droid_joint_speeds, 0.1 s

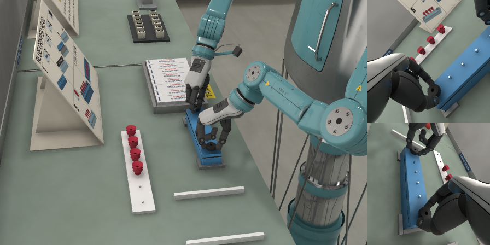R joints 41 48 -82 107 37 -36 19, 365 -134 59, 0 0 -100, 62 79 0, 11, tips 15 29 124, 16 65 125, 6 45 62. L joints 30 26 -76 107 -2 -77 73, 364 58 60, 0 0 -100, -99 10 0, 10, tips 11 -30 124, 19 -66 125, 7 -45 69. Torso joints 478. Base. Camera 645 1084 805, -17 -82 -54, -98 18 3

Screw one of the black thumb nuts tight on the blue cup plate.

[0.00, 0.00, 0.00, 0.00, 0.00, 0.00, 0.00, 1.00, 0.000, 0.000, 0.000, 0.000, 0.000, 0.000, 0.000, 0.000, 0.000, 0.00, 0.00, 0.00, 0.00, 0.00, 0.00, 0.00, 1.00, 0.000, 0.000, 0.000, 0.008, 0.011, 0.002, 0.000, 0.000, 0.000, 0.000, 0.000, 0.000, 0.00]
